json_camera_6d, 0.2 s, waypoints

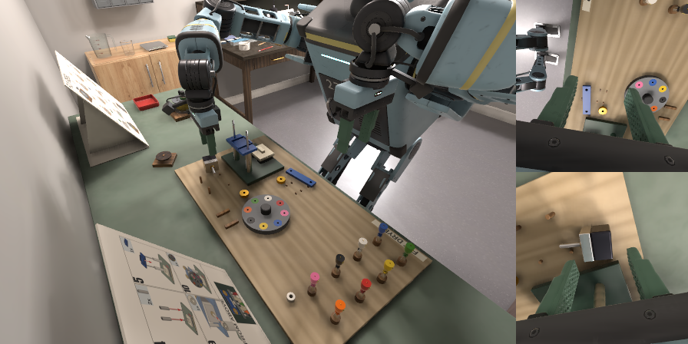R -145 -78 774, 3 76 65, -46 -56 68, 56. L 192 -62 528, 3 77 64, -83 38 -42, 54. Base. Camera 522, -3 -77 -64
{"right": {"position": [-0.145, -0.078, 0.774], "rotation": [-0.886, 0.318, -0.337, -0.462, -0.563, 0.685], "gripper": 0.056}, "left": {"position": [0.192, -0.062, 0.528], "rotation": [0.563, 0.515, -0.646, -0.826, 0.379, -0.418], "gripper": 0.054}, "base": [0.000, 0.000, 0.000]}

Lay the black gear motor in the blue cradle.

{"right": {"position": [-0.146, -0.066, 0.775], "rotation": [-0.942, 0.231, -0.243, -0.334, -0.601, 0.726], "gripper": 0.056}, "left": {"position": [0.191, -0.063, 0.528], "rotation": [0.563, 0.514, -0.647, -0.826, 0.380, -0.417], "gripper": 0.054}, "base": [0.000, 0.000, 0.000]}
